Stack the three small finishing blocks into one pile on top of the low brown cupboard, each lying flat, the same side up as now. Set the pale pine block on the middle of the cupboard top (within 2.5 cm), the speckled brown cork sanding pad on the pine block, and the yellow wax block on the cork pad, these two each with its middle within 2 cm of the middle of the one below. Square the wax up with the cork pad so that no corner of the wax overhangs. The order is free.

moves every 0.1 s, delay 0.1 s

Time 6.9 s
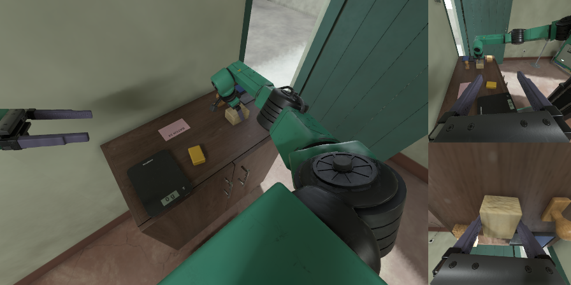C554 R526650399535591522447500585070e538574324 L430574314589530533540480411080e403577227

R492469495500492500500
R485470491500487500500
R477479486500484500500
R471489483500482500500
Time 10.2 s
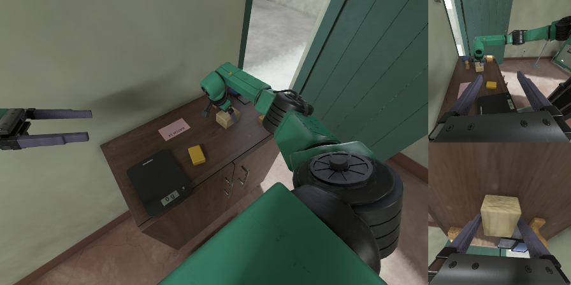C554 R515649394530591527433500574080e541576322 L430574314589530533540480411080e403577227

hold
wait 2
R500499499500500500482
hold
hold
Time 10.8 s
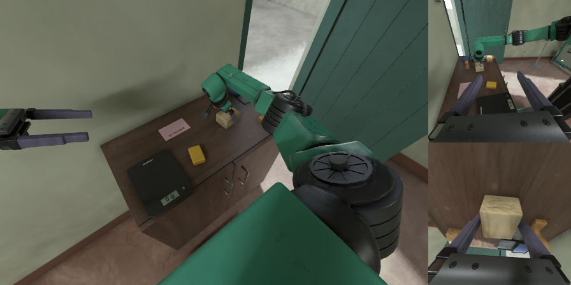C554 R515651394530591527433500574080e541576323 L430574314589530533540480411080e403577227

hold
R500495498
R500488498
R499480498500497500490
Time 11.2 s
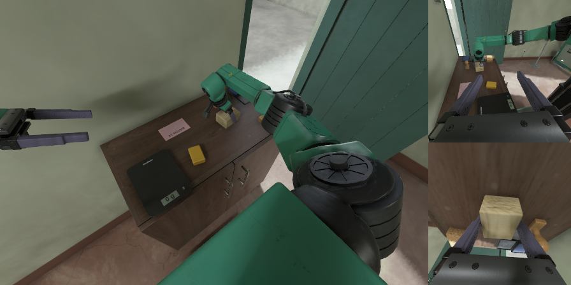C554 R515650394530591527432500574070e541576322 L430574314589530533540480411080e403577227

R495472496500492500500
R488471492500488500500
R479477487500485500500
R473486484500483500500
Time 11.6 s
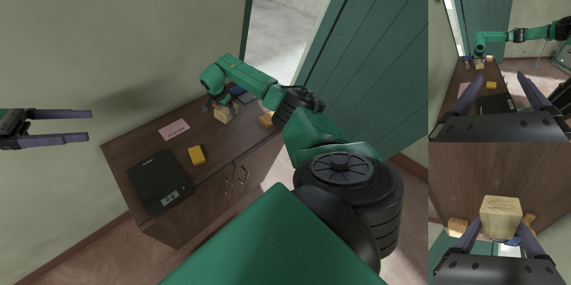C554 R511639392526591531423500564070e546574323 L430574314589530533540480411080e403577227

R470494483500482500500
R469499482500482500500
R469501482500482500500
R471504482500483500500
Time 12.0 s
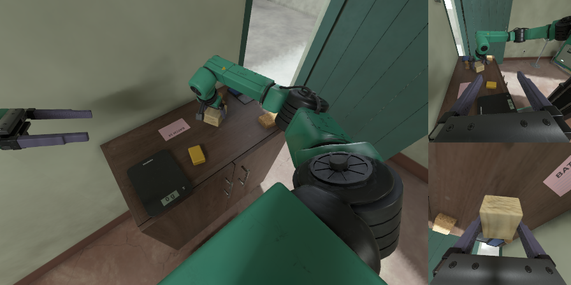C554 R498637385517591537409500541070e548574322 L430574314589530533540480411080e403577227

R473508483500484500500
R480511487500489500500
R489512493500495501500
R497510497500498501500
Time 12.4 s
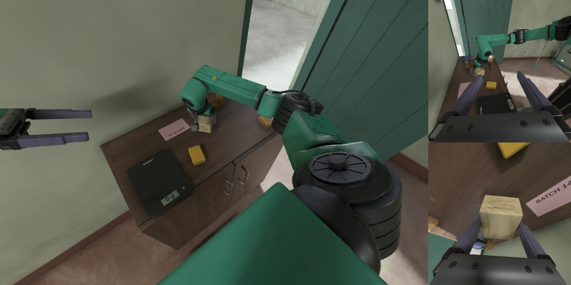C554 R488641380510591540403500523070e547576322 L430574314589530533540480411080e403577227

hold
hold
hold
hold
R498502498
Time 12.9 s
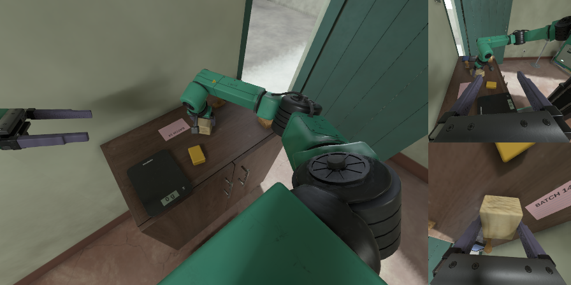C554 R488644379508591540402500522070e546576322 L430574314589530533540480411080e403577227

R496507496
R495511496500500499500
R497512497
R499510498
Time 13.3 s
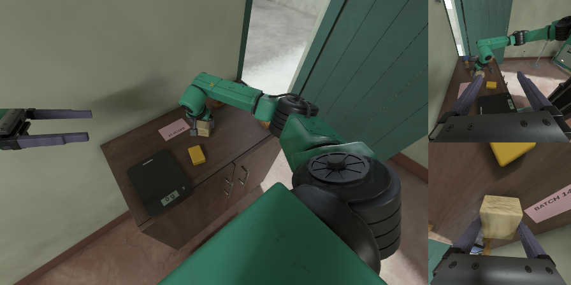C554 R486647379509591540402500522070e544578321 L430574314589530533540480411080e403577227

R500507498500500500510
R500503499
hold
hold
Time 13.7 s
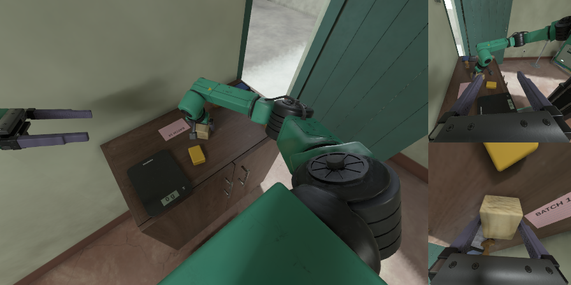C554 R486651378510591540402501522080e543579321 L430574314589530533540480411080e403577227

hold
hold
hold
R501499499
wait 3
R500494497e500502499
R500487494
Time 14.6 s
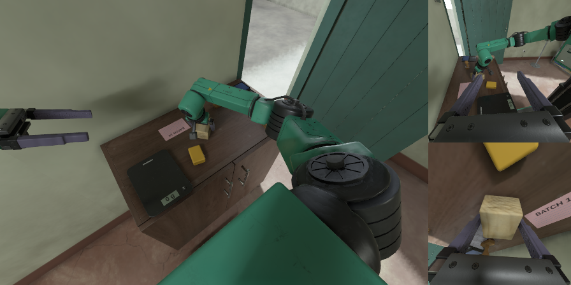C554 R486651378510591540402501522080e543579321 L430574314589530533540480411080e403577227

R499476489
R502469487500501500500
R519473493499505500500
R539482502499510500500
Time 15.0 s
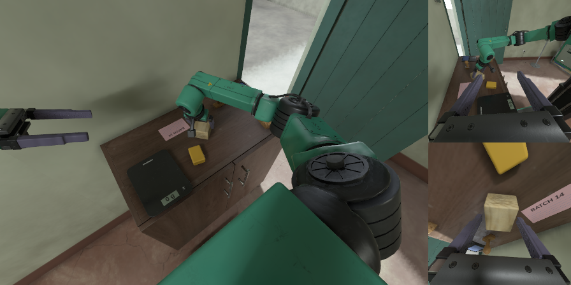C554 R486642375509591540402500522080e546577321 L430574314589530533540480411080e403577227

R551490508500514500500
R556494511500517500500
R556495511500519500500
R555495510500519500500
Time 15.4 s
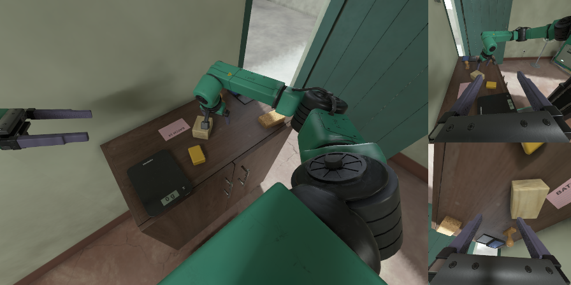C554 R505636378516591537408500540080e558572320 L430574314589530533540480411080e403577227

R555496510500519500500
R555496511500519500500
R555496510500519499500
R554496510500519499500
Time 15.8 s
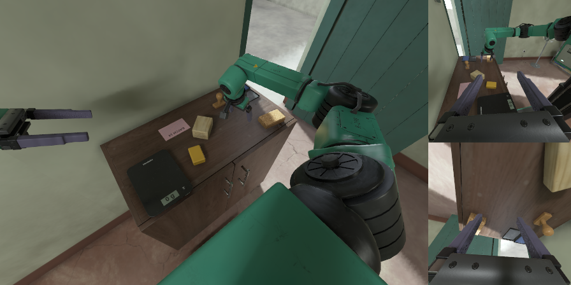C554 R529635383526592531423500564080e567567317 L430574314589530533540480411080e403577227

R554498510500519500500
R553501510500518500500
R546508510500514500500
R537515509501509500500
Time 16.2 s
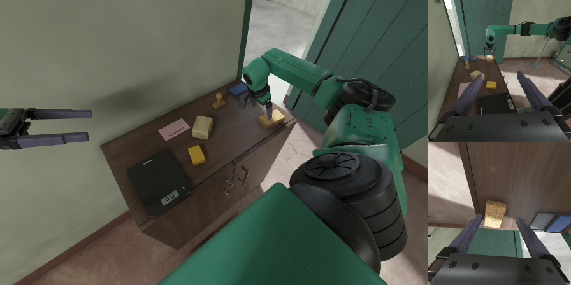C554 R552635388533592522444500583080e571564315 L430574314589530533540480411080e403577227

R523516506501505499500
R511513503
R503507500
hold
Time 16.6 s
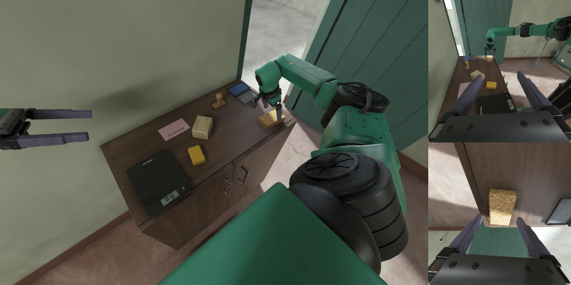C554 R563642391536592519453500588080e569566315 L430574314589530534540480411080e403577227

hold
hold
hold
hold
hold
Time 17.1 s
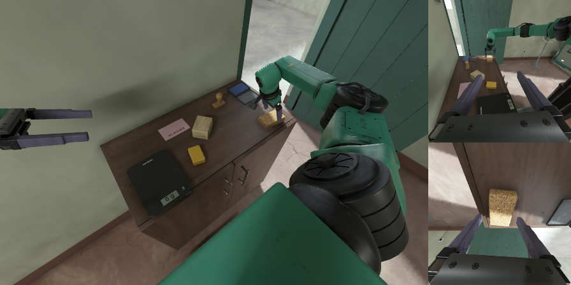C554 R564642391536591519452500588080e570566315 L430574314589530533540480411080e403577227

hold
R499498498
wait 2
R500499499
R499502500
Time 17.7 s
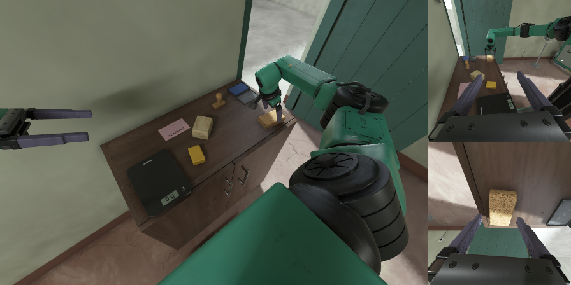C554 R564642391536591519452500588080e570566315 L430574314589530533540480411080e403577227

R499508500
R501514501
R505519503
R506519503
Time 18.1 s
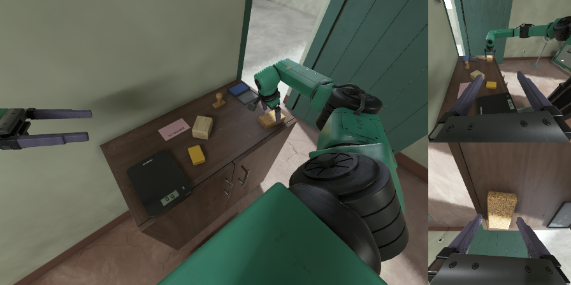C554 R564646392536591519452500588080e568568316 L430574314589530533540480411080e403577227

R505514502
R503507500
hold
hold
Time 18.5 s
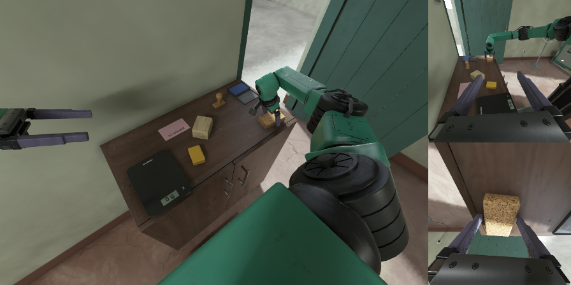C554 R566653393536591519452500588080e565571317 L430574314589530533540480411080e403577227

hold
R500499499
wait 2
R500498498500501500474
hold
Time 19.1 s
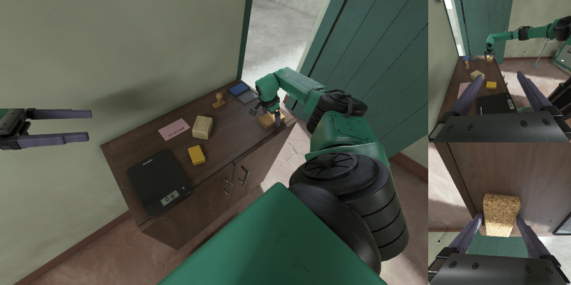C554 R566653393536591519452500588080e565571317 L430574314589530533540480411080e403577227

hold
R500499499
hold
hold
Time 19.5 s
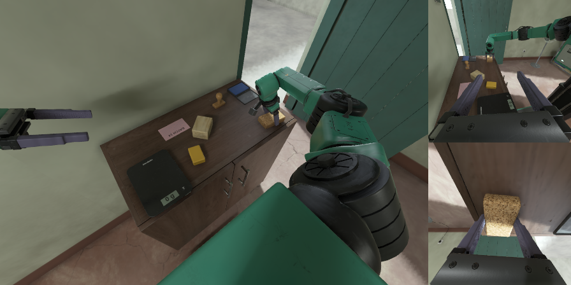C554 R566653393536591519453500588061e564571317 L430574314589530533540480411080e403577228

R500496499
R500490499501500500490
R497480498501499500500
R493470496500497500500
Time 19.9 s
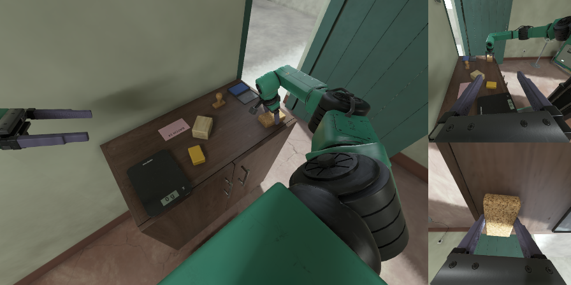C554 R566650393536591519453500588061e565571317 L430574314589530533540480411080e403577227

R482468495500493500500
R468474493500488500500
R457483492499485500500
R452490491499483500500
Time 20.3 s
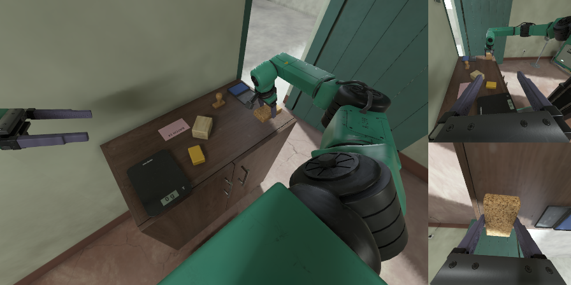C554 R556639391533591524441500581061e570565315 L430574314589530533540480411080e403577228

R450494490500482500500
R450495490500483500500
R450495490500483500500
R450495490500483500500
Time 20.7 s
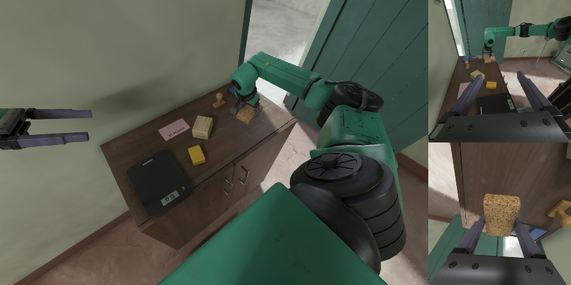C554 R534636388526591531423500563061e568566316 L430574314589530533540480411080e403577227

R450495490500483501500
R450496489500482501500
R450495490500482500500
R450495490500483500500
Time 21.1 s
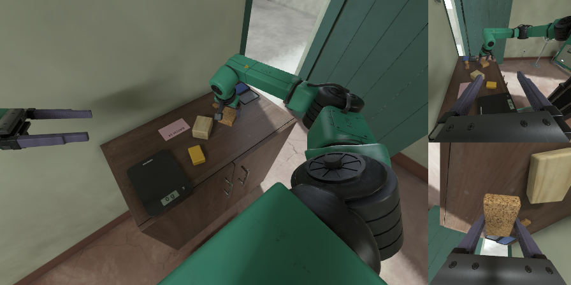C554 R513635384517591537409500541061e562569319 L430574314589530533540480411080e403577227

R453496490500486500500
R458498490500490500500
R468499493500494501500
R480501495
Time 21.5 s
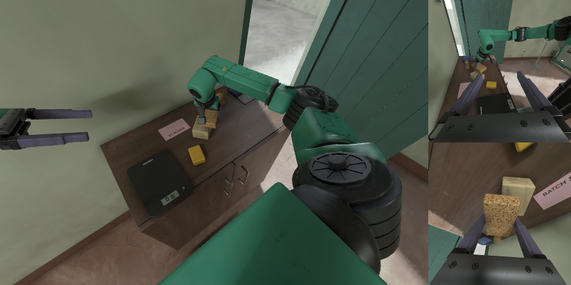C554 R493634380510591539403501523061e553572322 L430574314589530533540480411080e403577227

R491503496
R497501498501500500500
hold
hold
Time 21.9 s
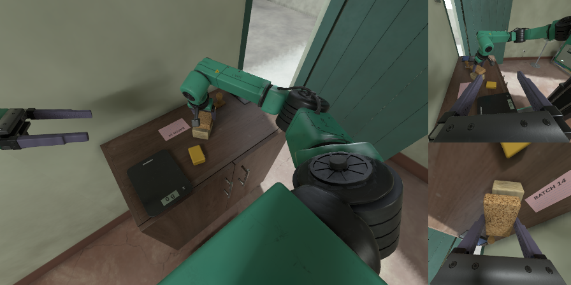C554 R489635379509591540402500522061e549574322 L430574314589530533540480411080e403577227

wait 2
R501499499
R502500499
hold
R501499499
hold
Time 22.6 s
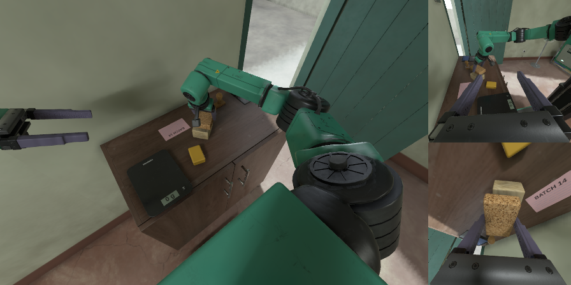C554 R490635379509591540402500522061e549574322 L430574314589530533540480411080e403577227

hold
R496500498
R491502496
R490507496499500499500
R492510496
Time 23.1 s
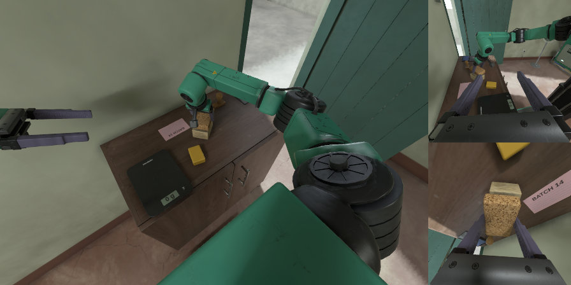C554 R487636379509591540402500522061e547574322 L430574314589530533540480411080e403577227

R496510497500499500500
R499507498500499501519
R501503499
R501500499500500500500
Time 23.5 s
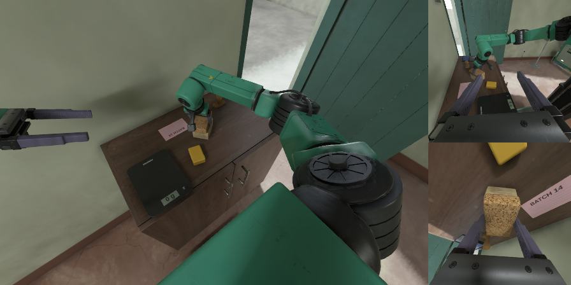C554 R486640378509592539402500521061e545576322 L430574314589530533540480411080e403577227

R501500499
hold
hold
hold
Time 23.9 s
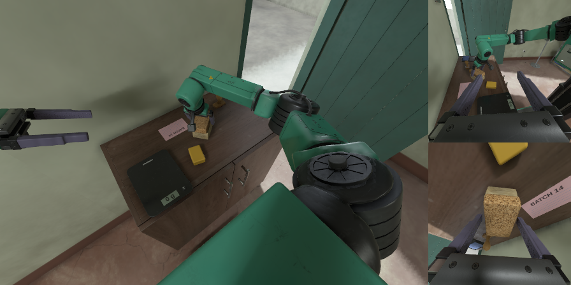C554 R486640378509592539402501521080e545576322 L430574314589530533540480411080e403577227

R501494497
R500488494
R498480490
R497474485500498500500e504497500
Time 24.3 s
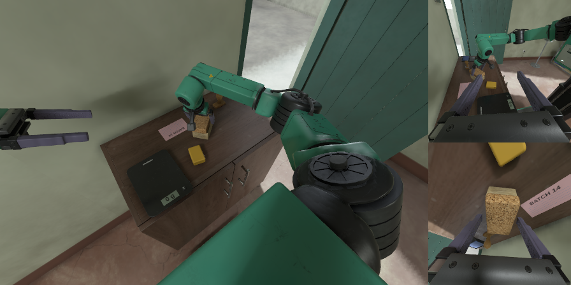C554 R486637377509592539402501521080e546575322 L430574314589530533540480411080e403577227

R497476476500493500500
R498483468500487500492
R498493463499484500500
R499502461499483500500
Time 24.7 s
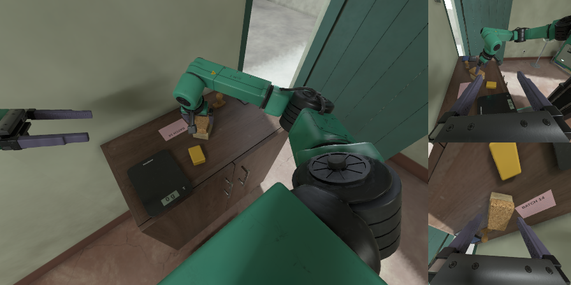C554 R484629366503591540400500508080e551574322 L430574314589530533540480411080e403577227

R499508461498483500500
R498509462498483500500
R498511463498482500500
R498514465499483500500
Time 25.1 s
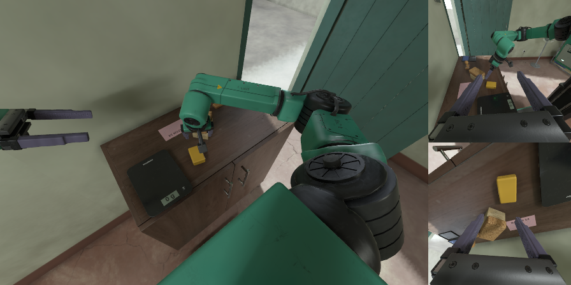C554 R483632350493592538402500482072e559573320 L430574314589530533540480411080e403577227

R497519472499486500500
R497522481499489500500
R497520492499493500500
R498514500
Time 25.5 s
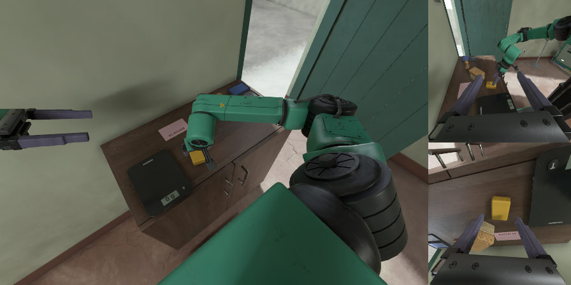C554 R482640340486593535407500463072e562574318 L430574314589530533540480411080e403577228

R500507502
R500502500500500500500
hold
hold
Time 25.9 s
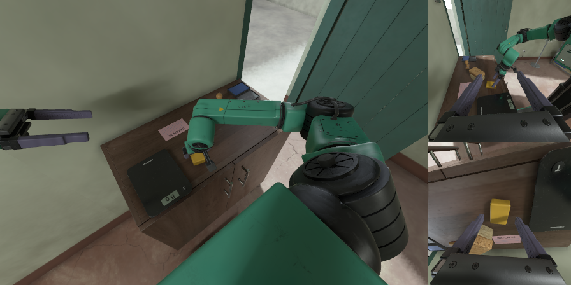C554 R482643340486593535407500462072e562575317 L430574314589530533540480411080e403577227

R500504502
R499510505500501500500
R498516507
R497519508
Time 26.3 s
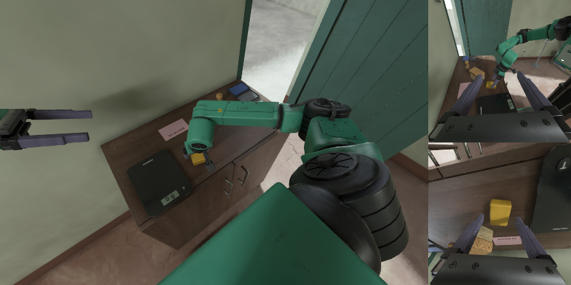C554 R481647342486593535407500463072e561576317 L430574314589530534540480411080e403577228

R498516506
R499510503
R500505501
hold
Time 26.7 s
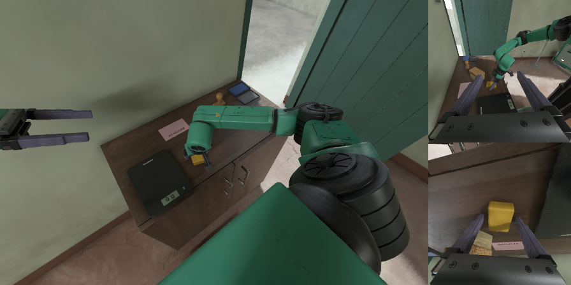C554 R480653344486593535407500463072e559579317 L430574314589530533540480411080e403577227

hold
hold
R500499499500500500472
hold
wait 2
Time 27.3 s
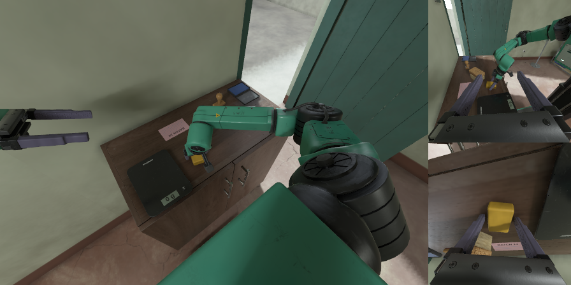C554 R480653345486593535407500463052e558579317 L430574314589530533540480411080e403577227

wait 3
R501499499500500500490
R501495499
R501488499
R500478500501503500500
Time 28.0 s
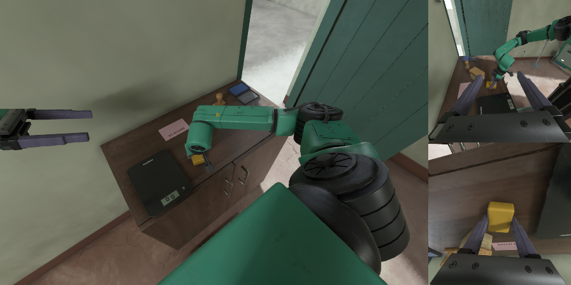C554 R480652344486593535407500463049e558579317 L430574314589530533540480411080e403577227

R501467500501507500500
R501460502500511500500
R502457506500515500500
R503460515500518500500
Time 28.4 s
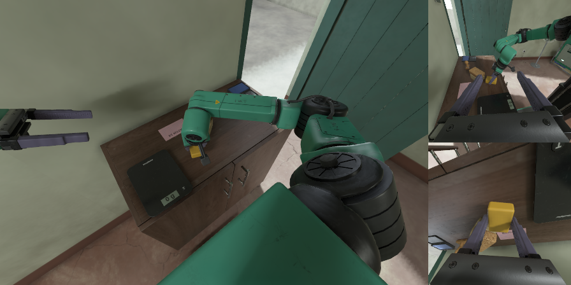C554 R481638346490593537403500475049e559575319 L430574314589530533540480411080e403577228

R504466524500519500500
R506476533500519500500
R507488540500519500500
R507496541501517500500
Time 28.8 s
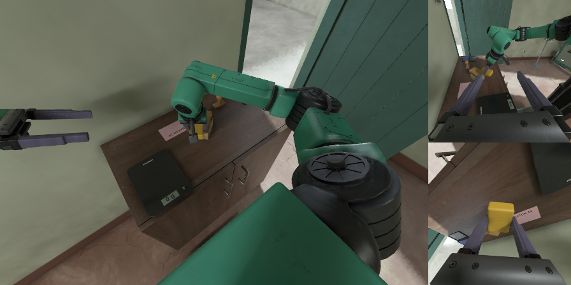C554 R483625357501593537400500503049e554573321 L430574314589530534540480411080e403577228

R506501539501514500500
R505504531501510500500
R504505520
R503504510
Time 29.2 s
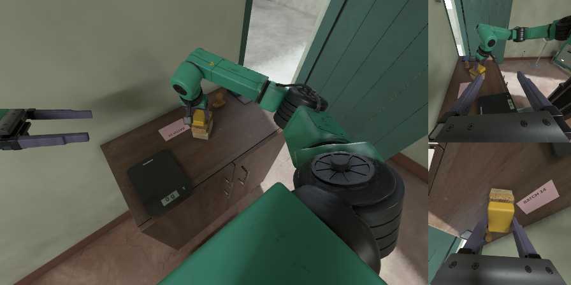C554 R485627372508593536402500522049e548572323 L430574314589530534540480411080e403577227

R501501503501500500500
hold
R500499499
hold
R501500501
